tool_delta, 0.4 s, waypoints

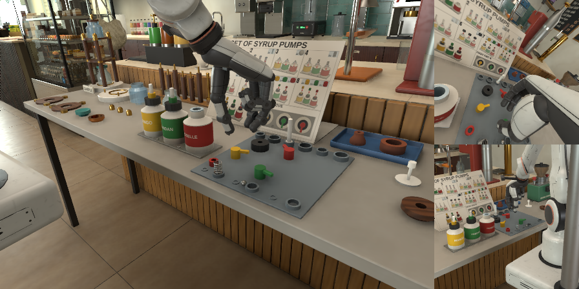R 43 222 598, 0 100 -1, 91 1 41, 33, tips 21 39 176, 34 94 178, 9 94 178, -14 57 94, -30 56 85. Base. Camera 338, -2 41 91, 100 4 0

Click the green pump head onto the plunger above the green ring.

R443520558499500452499t500500500m500500500l500500499 B500500500
